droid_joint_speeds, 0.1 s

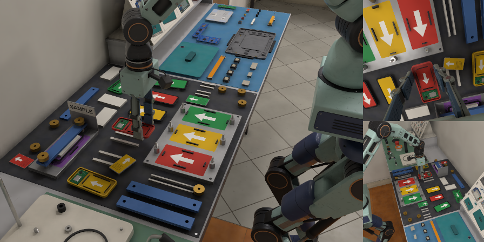R joints -23 43 6 92 -6 45 32, 515 253 859, 1 1 -100, 1 100 1, 53. Torso joints 341. Base. Camera 141 936 1477, 28 -73 -62, -93 -36 0

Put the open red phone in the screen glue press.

[-0.26, -0.55, 0.02, 0.74, 0.03, -0.19, 0.31, 0.68, 0.000, 0.000, 0.000, 0.00]
